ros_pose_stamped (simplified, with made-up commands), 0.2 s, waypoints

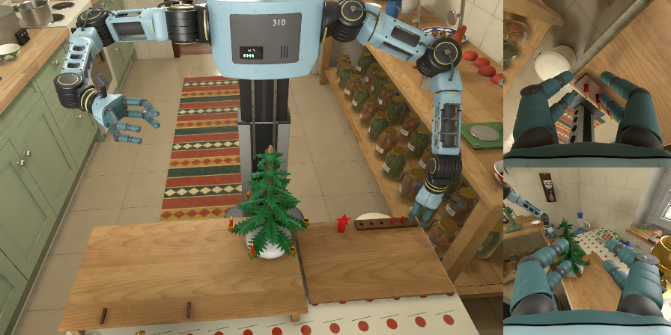R 419 -291 479, 42 89 -21, 91 -43 0, 50, tips 19 -33 131, 19 33 131, -19 33 131, -19 -33 131. L 361 498 64, -1 0 -100, 76 -65 0, 37, tips 19 26 131, 19 -27 132, -19 -27 131, -19 27 131. Base. Camera 1088 -27 948, -74 -2 -67, 0 100 -2
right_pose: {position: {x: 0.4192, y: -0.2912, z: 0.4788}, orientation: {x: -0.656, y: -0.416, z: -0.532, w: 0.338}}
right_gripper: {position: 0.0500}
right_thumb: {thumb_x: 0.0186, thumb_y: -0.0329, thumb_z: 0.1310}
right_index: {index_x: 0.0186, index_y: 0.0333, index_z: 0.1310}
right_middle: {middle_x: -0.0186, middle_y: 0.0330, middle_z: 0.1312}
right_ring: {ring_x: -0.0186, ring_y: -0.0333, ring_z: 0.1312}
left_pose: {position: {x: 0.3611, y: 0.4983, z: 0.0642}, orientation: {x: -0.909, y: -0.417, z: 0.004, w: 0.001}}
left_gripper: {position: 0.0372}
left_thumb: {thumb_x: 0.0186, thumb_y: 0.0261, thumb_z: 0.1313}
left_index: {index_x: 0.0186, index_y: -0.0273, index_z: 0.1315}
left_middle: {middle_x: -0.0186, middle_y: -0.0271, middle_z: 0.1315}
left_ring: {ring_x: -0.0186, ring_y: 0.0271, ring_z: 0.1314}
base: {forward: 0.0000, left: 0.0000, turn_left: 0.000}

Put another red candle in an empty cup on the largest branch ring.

right_pose: {position: {x: 0.4196, y: -0.2912, z: 0.4787}, orientation: {x: -0.656, y: -0.416, z: -0.532, w: 0.339}}
right_middle: {middle_x: -0.0186, middle_y: 0.0321, middle_z: 0.1306}
right_ring: {ring_x: -0.0186, ring_y: -0.0332, ring_z: 0.1312}
left_pose: {position: {x: 0.3609, y: 0.4993, z: 0.0486}, orientation: {x: -0.909, y: -0.417, z: 0.002, w: 0.002}}
left_gripper: {position: 0.0152}
left_thumb: {thumb_x: 0.0186, thumb_y: 0.0134, thumb_z: 0.1313}
left_index: {index_x: 0.0186, index_y: -0.0145, index_z: 0.1315}
left_middle: {middle_x: -0.0186, middle_y: -0.0144, middle_z: 0.1315}
left_ring: {ring_x: -0.0186, ring_y: 0.0143, ring_z: 0.1314}
base: {forward: 0.0000, left: 0.0000, turn_left: 0.001}
